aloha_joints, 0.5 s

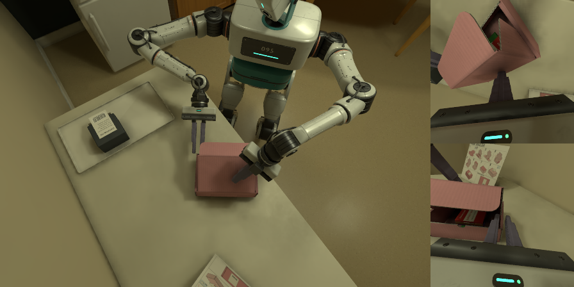R joints 88 59 -97 132 17 -60 85, 564 -161 893, 90 21 -39, 22 -98 -2, 16. L joints 109 17 -104 64 -65 62 25, 639 9 918, 30 -41 -86, 36 88 -29, 0. Torso joints 208. Base. Camera 885 -13 1808, -37 -9 -92, -27 96 1
[1.907, 0.293, -1.809, 1.112, -1.132, 1.074, 0.440, 0.00, 1.533, 1.025, -1.685, 2.299, 0.289, -1.053, 1.477, 0.13, 0.208, 0.000, 0.000, 0.000]

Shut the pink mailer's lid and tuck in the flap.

[1.905, 0.292, -1.810, 1.112, -1.133, 1.073, 0.439, 0.00, 1.814, 1.128, -1.701, 2.116, 1.113, -0.861, 0.948, 0.06, 0.209, 0.000, 0.000, 0.000]
